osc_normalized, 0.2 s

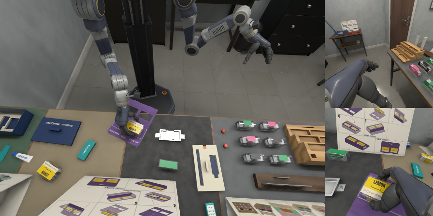R 496 -156 846, 25 35 -90, 77 -64 -3, 56, tips 15 10 124, 24 82 125, 6 82 125, -10 43 56, -22 41 51. L 384 529 1020, 51 -10 -85, -32 -95 -8, 96, tips 15 12 123, 21 -106 124, 4 -106 125, -13 -107 122, -28 -104 102. Base. Camera 819 -100 1570, -47 14 -87, 27 96 1

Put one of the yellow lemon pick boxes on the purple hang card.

[0.034, 0.023, -0.064, -0.004, -0.018, -0.014, 0.14, 0.000, 0.000, 0.000, 0.000, 0.000, 0.000, 0.000, 0.000, 0.000, 0.000, 0.000, 0.000, 0.000, 0.000, 0.000, 0.000, 0.000, 0.000, 0.000, 0.000, 0.000, -1.00, 0.000, 0.000, 0.000, 0.000, 0.000, 0.000, 0.000, 0.000, 0.000, 0.000, 0.000, 0.000, 0.000, 0.000, 0.000, 0.000, 0.000, 0.000]
